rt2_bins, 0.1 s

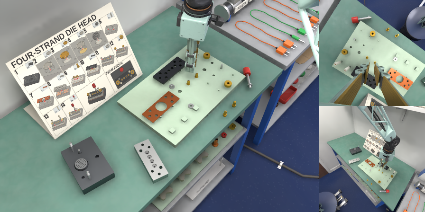R 839 -366 108, 0 2 -100, -46 89 2, 20. Camera 294 377 1041, 42 -44 -79, -72 -69 0

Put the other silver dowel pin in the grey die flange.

0 127 109 128 128 128 128 226
